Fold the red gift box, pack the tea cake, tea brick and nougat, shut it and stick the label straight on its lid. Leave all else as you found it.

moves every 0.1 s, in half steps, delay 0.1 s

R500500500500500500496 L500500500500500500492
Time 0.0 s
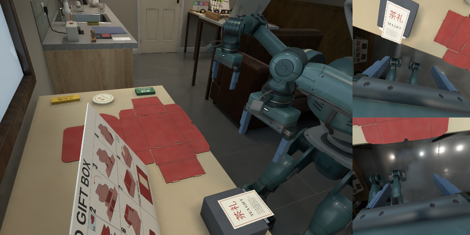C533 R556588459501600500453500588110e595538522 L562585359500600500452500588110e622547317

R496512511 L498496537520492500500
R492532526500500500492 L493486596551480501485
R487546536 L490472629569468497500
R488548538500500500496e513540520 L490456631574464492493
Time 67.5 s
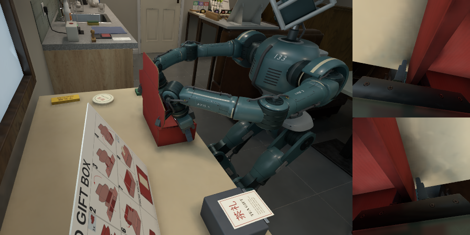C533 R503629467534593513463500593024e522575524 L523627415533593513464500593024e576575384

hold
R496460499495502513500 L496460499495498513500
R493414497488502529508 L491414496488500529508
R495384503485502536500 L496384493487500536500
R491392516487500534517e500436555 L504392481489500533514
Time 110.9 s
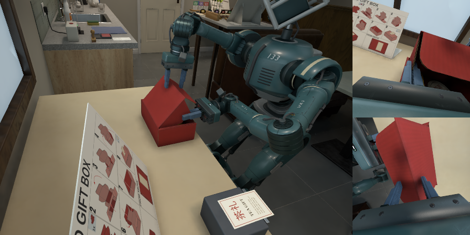C533 R505590443491600496407491465050e519542520 L514604415410508457456494590003e583584368

hold
hold
R500514500502500498497
R500514500502500498496
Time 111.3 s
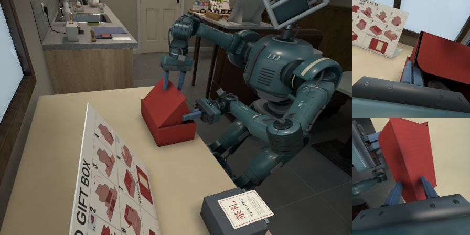C533 R504592443491600496407490465050e519543520 L514604415410509457456494590002e583584368

R500512500502500498509 L498496502
hold
R502512502502500498500
hold
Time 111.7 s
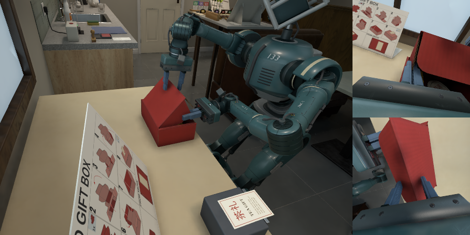C533 R504592443491600496407490465049e519543520 L514604415410509457456494590002e583584368

L500496502502502500514
hold
hold
hold
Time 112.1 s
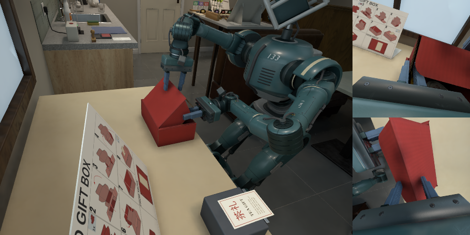C533 R505593443491600497407490465050e519543520 L514603416410509457457493590017e583584368

L502504502
L521502510
L544500521
L553498525e492512510
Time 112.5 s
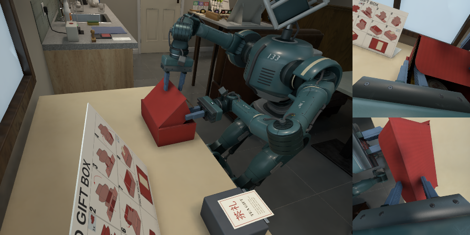C533 R505593443491600497407491465050e519543520 L517603417410509458457493590017e583584368

L553494517e492506512
L550492477499492496500e517498484
R496508499500500502494 L543492435499486488500e544484459
R498518498496498511500 L521492430506484470500e546472457
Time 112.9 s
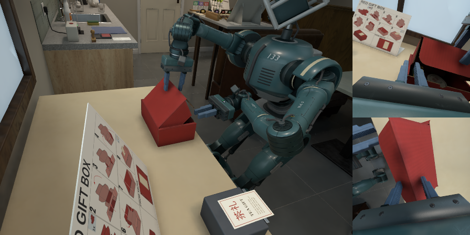C533 R505593443491600497407491465049e519543520 L529601416412511455454495589016e584585368

R502526500493494522497 L499492449513490456500e538468467
R506528501490494527500 L489492461520504451500e553458460
R509528502490498527500 L490494463523516456500e574454453
R509530504490500527500 L492494465521520465500
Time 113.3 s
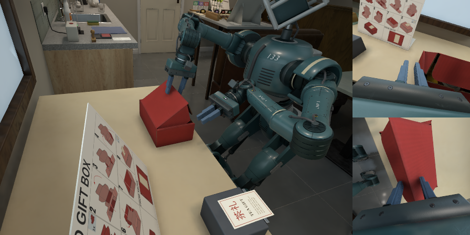C533 R506598444474596490411472463044e518543525 L529599404421546458453500588016e598576356

R507530505490500527500 L492492465518516469500
R507532503490500527500 L490492465515510466500
R505528503489502525500 L493492467513506466500
R502518502493500514500 L496496480509502477500
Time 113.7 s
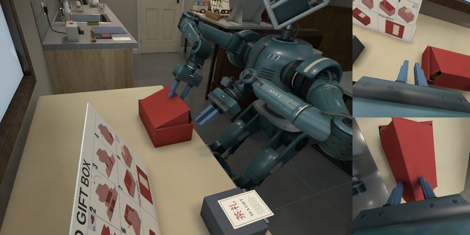C533 R508604444456588482419452466043e518543527 L527597397432568471461500592016e608570352

R500508500497500505500
L500502500
hold
hold
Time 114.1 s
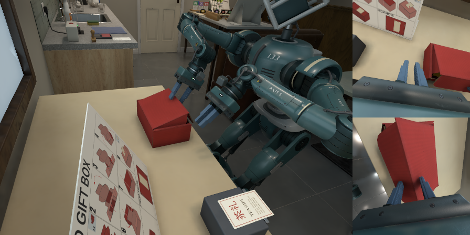C533 R508605444454586480420450467043e518544528 L527597396435571473461500592016e609569352

hold
L487502505495524489509
L474502510491548477518
L468500511490558474500
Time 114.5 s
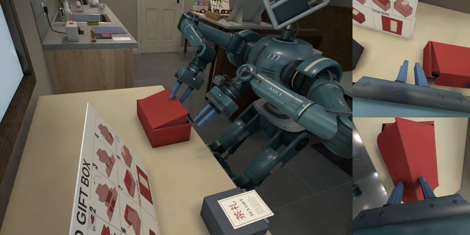C533 R508605444454587481420450467043e518544528 L525597397436574478473504596022e609569352

L470500513490558472516
L472502510488558472500
L472502510488558474509e468484513
L474502510490558474500e461486517
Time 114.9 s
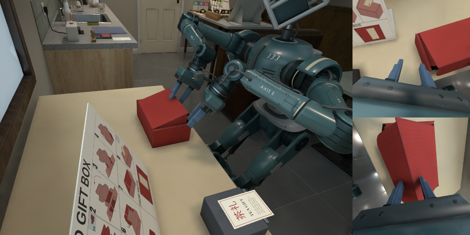C533 R508605444454587481420450467042e518543528 L518598399450586499523514596051e604565354

L474504510490558474510e455490520
L481506508492542481500e463490518
Re502496500 L493504504494518491500e484494510
L500502500498504498500
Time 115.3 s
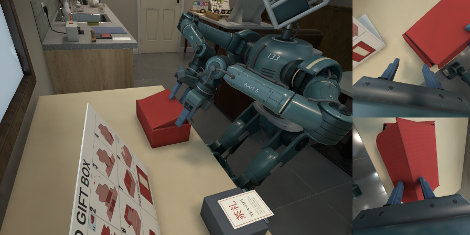C533 R508605444454587480420450467042e518543528 L515599401463593507551514585061e597564357

hold
R500502500
R500500500 L497502503499508496505
L489506507495526487500
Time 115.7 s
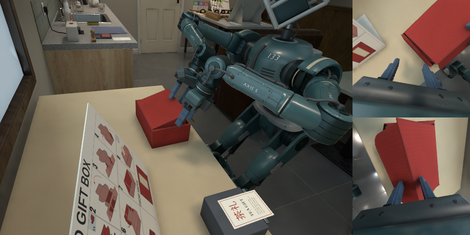C533 R508605444454587481420450467042e518543528 L515599401463593507552514584061e597564357

L484512510492540481510
L482514510491544479500
L481514508491544479505
L481512508491544479500
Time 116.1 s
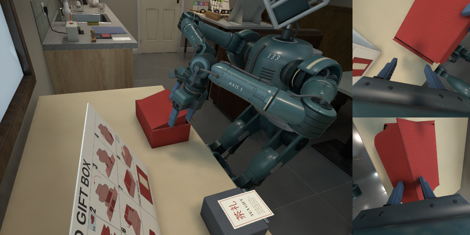C533 R508605444454587481420450467042e518543528 L511601403479597510576509565076e589563361

L482520512491540479503
L484532518492532483500
L485538518495522489500
L492532510
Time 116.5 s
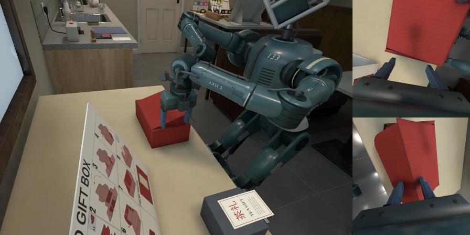C533 R508605444454587481420450467042e518543528 L507606406495600508591501542080e578563370

L497526503
L498524502
L500520502
hold
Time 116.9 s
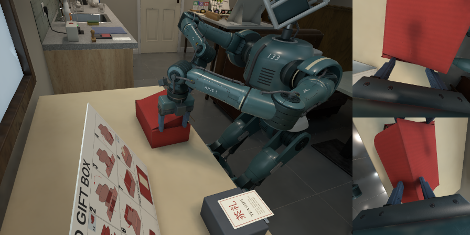C533 R509605444454587481420450467042e518543528 L506610407496600508592500540080e577566372

L502516500
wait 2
R493506495
R487506495
R484502493
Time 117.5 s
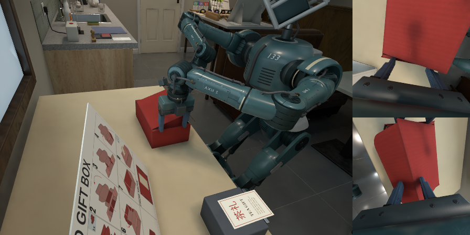C533 R508605444454587481420450467042e518543527 L506610407496600509592500540080e577566371

R484494493
R484484493
R482476494
R480472492
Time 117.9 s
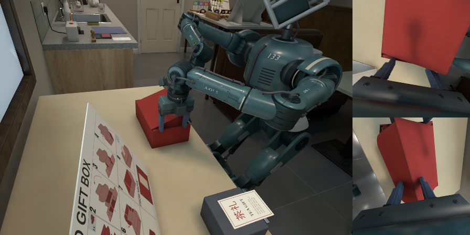C533 R506604443454587481420450467043e518543527 L506610407496600509592500540080e577566371

R480474492
R484482493
hold
hold
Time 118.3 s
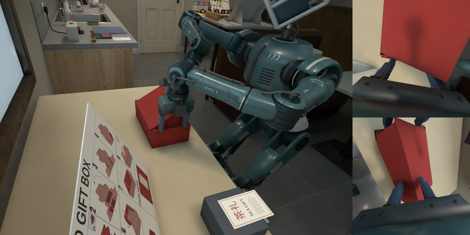C533 R503599442454587481420450467043e518541527 L507610407496600509592500540080e577566371

hold
R489502496
R484504493
R482504494
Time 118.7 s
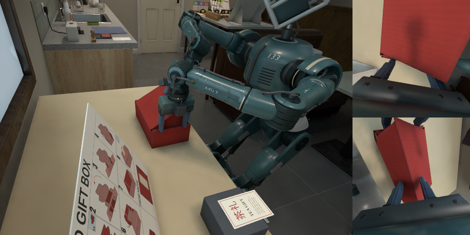C533 R503598442454587481420450467043e518541527 L507610407496600509592500540080e577566371

R484506493
R489512496
R496520499
R502526502
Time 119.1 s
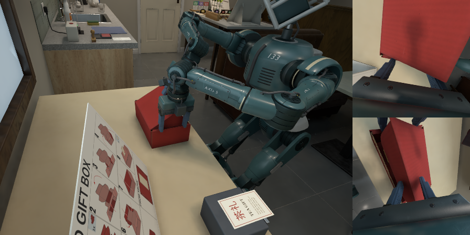C533 R501600441454587481420450466043e518542526 L507610407496600509592500540080e577566371

R505528503
R505526503
R504524501
R500516500e500500498
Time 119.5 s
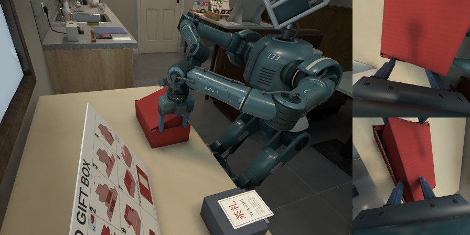C533 R503605442454587481420450467043e517544526 L507610407496600509592500540080e577566371

hold
hold
hold
R502506500504500489512
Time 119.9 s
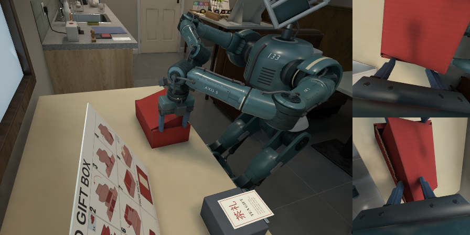C533 R504606442454587481420450467043e517544526 L506610407496600509592500540080e577566371

R509508502509498477519
R511510502512498471500
R511510502513498468500
R511514502513498466500
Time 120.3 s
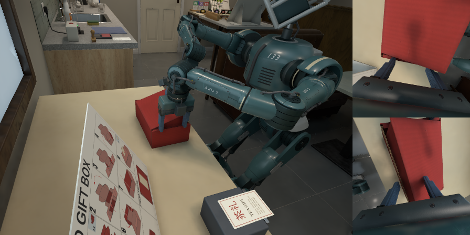C533 R506607443472595488413469462062e517546525 L506610407496600509592500540080e577566371

R509518502515498464500
R506526501515498464500
R504530499513500466500
R502522500507500478500
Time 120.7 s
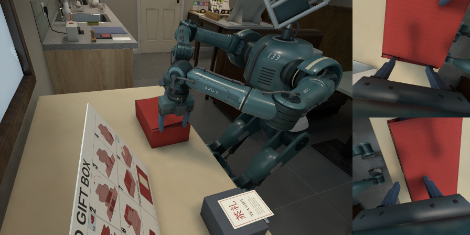C533 R507611443494600497409493460062e516551521 L507610407496600509592500540080e577566371

hold
hold
R495476505502500500492e505478503 L506482489500502498493
R492452512502502500484 L512452471498502500482e515470486
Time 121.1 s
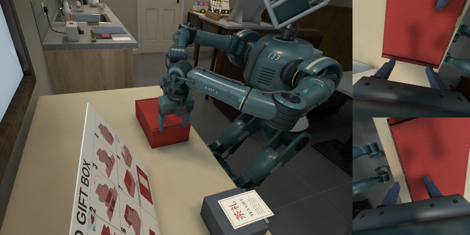C533 R507612444500600499408500460062e516553519 L507610407496600509592500540080e577566371

R486448520496518499500 L522442444493500514500
R479462527491536498487 L538456420487498525488
R472476533489548498500 L548476403484498536500
R470482533489552498493 L554484400480500541494
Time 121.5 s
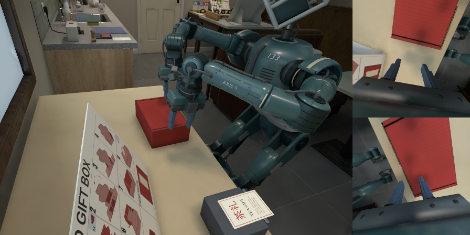C533 R503603448501600496403500477038e517548524 L513600393484599502591514540055e586561364

R470486531489554496500 L563490406479500542500
R470490531489554496494 L568492411480500541494e649514451
R470494531489554496500 L575494414480500541500e657512467
R470496531489554498494 L580496417480500539495
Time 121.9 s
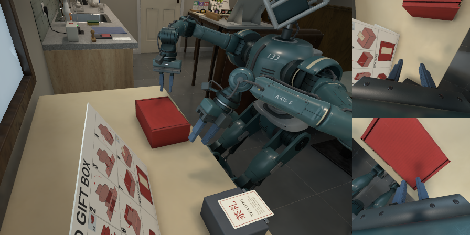C533 R497600455499599487401501517025e516548534 L526598373453588488581548535043e615564350

R470496531489554498500e506496544 L584500424482500537500
R470494531489554496494e507492541 L587500430484500536494
R470496531489554496500 L592500433484500536500
R468496532489554496495 L594502436483500534495
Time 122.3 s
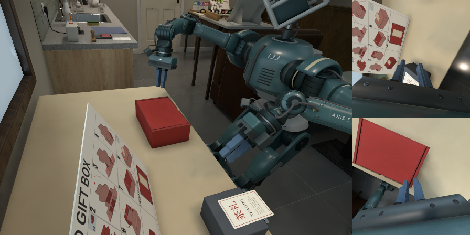C533 R490599463493598479419507559013e517547546 L547598355429566476561575525031e660567353

R468496532489554498500 L597504439483498534500
R468496532487554499494 L600504443483498534496e635494593
R469494534487554497500 L603506446485500532500e614498600
R470494531489550496500 L596506452486500530500
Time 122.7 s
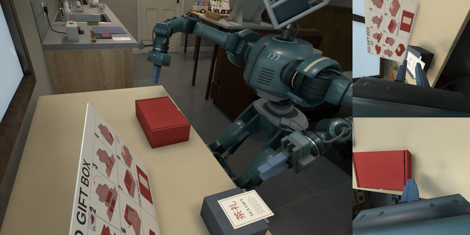C533 R483598469486596475449515585000e519547554 L568599343415543469540590516022e689565372

R482498518494532499500 L561506470492500518500
hold
L500500498
L498500500500500500500
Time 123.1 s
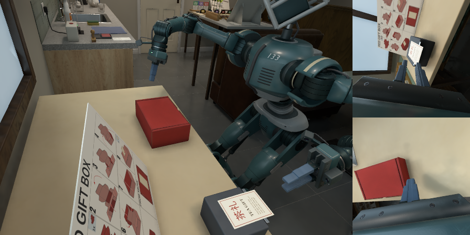C533 R481597472482595474462518591000e520548556 L576600339412534467532594512022e695565380

hold
R500500500 L500500500
hold
Le495490497
